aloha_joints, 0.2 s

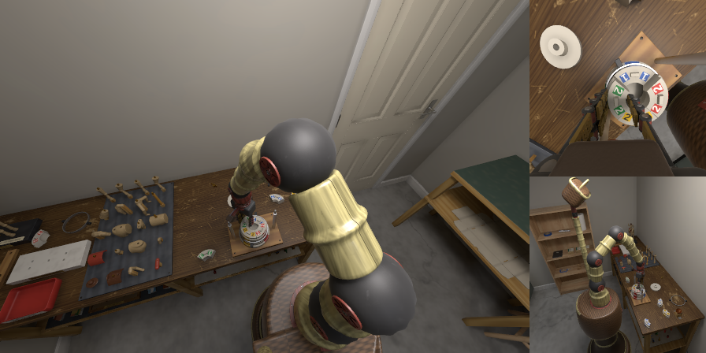R joints -23 5 40 107 0 28 66, 438 170 938, 0 0 -100, -69 -72 0, 39. Torso joints 282. Base. Head -13 52. Camera 49 176 1766, 59 -14 -79, -23 -97 0
[-0.395, 0.094, 0.695, 1.869, -0.002, 0.482, 1.157, 0.29, 0.282, 0.000, 0.000, 0.000, -0.235, 0.909]

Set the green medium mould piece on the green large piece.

[-0.396, 0.098, 0.696, 1.866, -0.003, 0.483, 1.158, 0.37, 0.282, 0.000, 0.000, 0.000, -0.235, 0.909]
